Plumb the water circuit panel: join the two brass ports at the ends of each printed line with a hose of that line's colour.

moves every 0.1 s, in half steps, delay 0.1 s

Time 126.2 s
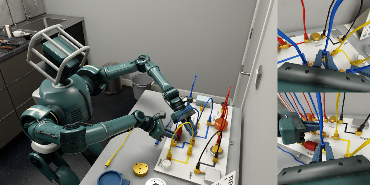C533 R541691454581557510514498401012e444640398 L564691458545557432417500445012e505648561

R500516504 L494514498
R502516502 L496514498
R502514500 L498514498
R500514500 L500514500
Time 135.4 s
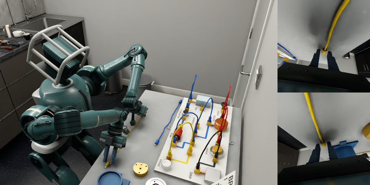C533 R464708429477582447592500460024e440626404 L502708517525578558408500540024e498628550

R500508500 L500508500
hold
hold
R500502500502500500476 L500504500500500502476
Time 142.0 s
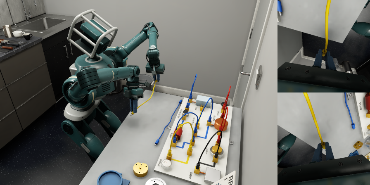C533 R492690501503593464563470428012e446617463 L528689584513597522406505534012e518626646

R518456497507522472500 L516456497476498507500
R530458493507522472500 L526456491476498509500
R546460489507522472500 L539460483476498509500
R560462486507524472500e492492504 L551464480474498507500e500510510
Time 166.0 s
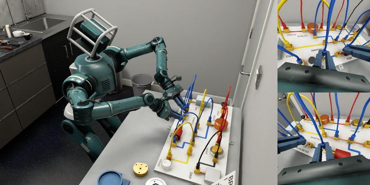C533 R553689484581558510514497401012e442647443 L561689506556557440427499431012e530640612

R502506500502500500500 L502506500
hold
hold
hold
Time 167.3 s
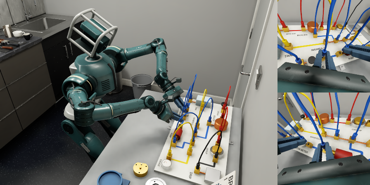C533 R553692484581557510514498401012e443648443 L561692505557556440427500431012e531642611

R500514500 L498514498
R502512500 L500514500
R500514500 L500514500
R500512500 L500512500500500500500
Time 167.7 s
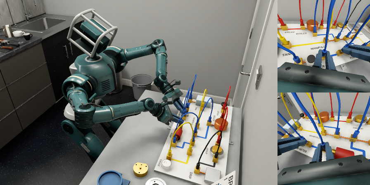C533 R553695484582557511514498401012e443651443 L561695505558555439427500431012e531644610

R500512500 L500512500
L500514500
hold
L500512500
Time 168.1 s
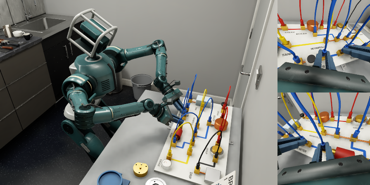C533 R553695484582556510514497401012e443651443 L561695505558554439427501431012e531644610

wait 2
R500514498500500504500 L500514500
R500518498 L500518500504500504500
R500526496500500506500 L502524502
R500532494500502510500 L502532502506500506500
R500540492500502512500 L502538502
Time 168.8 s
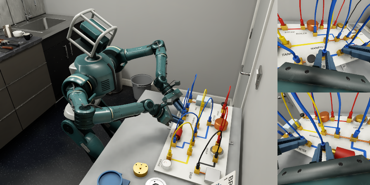C533 R553696484582556511515498401012e443652443 L561696505558554439427500431012e532645610

R498544490500502512500 L502540504508500506500
R498552488500502512500 L504548504510500508500
R498560488500504514500e512502504 L504554504
R498562486497504518500e516500506 L504558506512498510500
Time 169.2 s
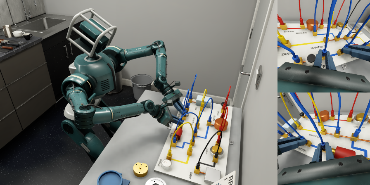C533 R553697484582556511515499401012e443652443 L561697505558553438427500432012e532646610

R498564486e514504504 L504558506
R498564486e514508504 L504558506
Re512504504
hold
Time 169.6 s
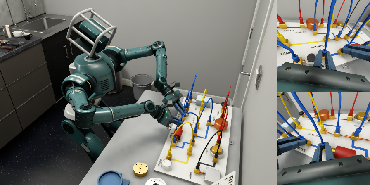C533 R553698484582557511515498401012e444652443 L561698505558554439427500432012e532647610

L504550506
hold
R498552486 L504546506
R498546488498504514500 L504542504510498508500
R498536490498504510500 L502532504508498506500
R500524494498502508500 L502522502506498506500
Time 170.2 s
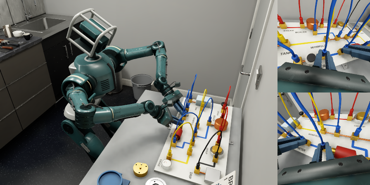C533 R553698484582557511515498401012e444652443 L561698505558554439427500432012e532647610

R500514496500502504500 L500512502504498504500e496490496
R500502498500500502500 L500502500502500502500
R500498500500500500500 L498498500502500500500
R500494500 L498494500
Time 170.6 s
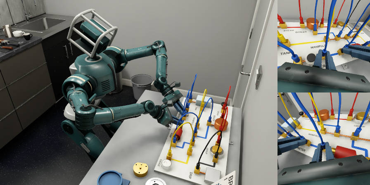C533 R553698484582557511515498401012e443652443 L561698505558555439427500431012e532645610

R500492500 L498492500500500500500
hold
hold
R498498500 L498498500500500500500
hold
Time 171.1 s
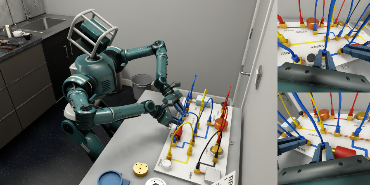C533 R553698484581557511515498401012e443652443 L561698505558555440427501431012e531645610

R498498500500500500500
hold
R498498502500500498528 L498498502498500500528
R500496500 L498496500
R500500500 L500500502
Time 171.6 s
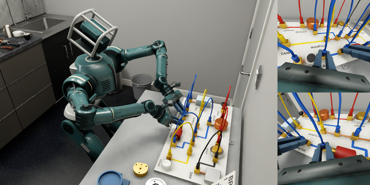C533 R553697484582557511515498401017e443652443 L561697505558555440427501431017e531645610

hold
R498504500 L500504502
R492502500 L494500506
R482496497 L488494512502500500500
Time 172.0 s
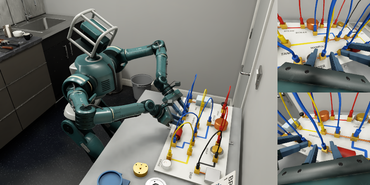C533 R553697484582556511515498401040e443652443 L561697505558555439427500431040e531645610

R470486497 L479486521
R458478499 L471478531
R444470500 L461470541e493472536
R432466500 L451466546e489466540
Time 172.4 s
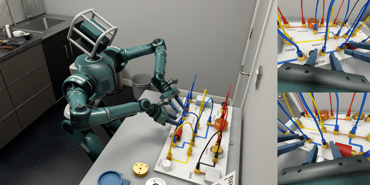C533 R547694483582557511514498401040e437652441 L557694509558555440427501431040e531642614

R422466500500498502500 L442464550e489468544
R422466502 L442466552e487472544
R430470504 L449470546e487474540
R444476502 L459476539
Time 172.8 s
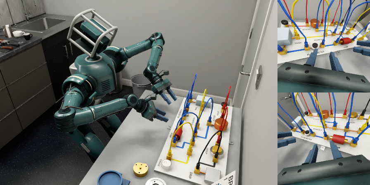C533 R531686483581557511515498401040e422651438 L545686520558555440427501431040e529635624

R462484501 L471482525
R478492501 L484492515
R490498502500500500500 L494498508
L498500502
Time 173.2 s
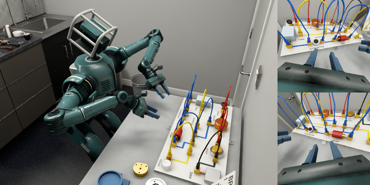C533 R522682484581557512515499401040e413654437 L538682526558555440427501431040e527633629

hold
hold
hold
hold
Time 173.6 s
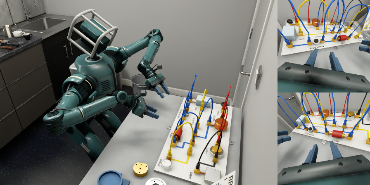C533 R522682484581557511515498401040e413654437 L538682526558555440427501431040e527632629

hold
hold
hold
hold
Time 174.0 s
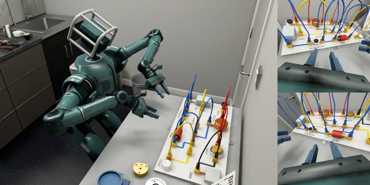C533 R522682484581557511515498401040e413654437 L538682526558555440427501431040e527632629

done
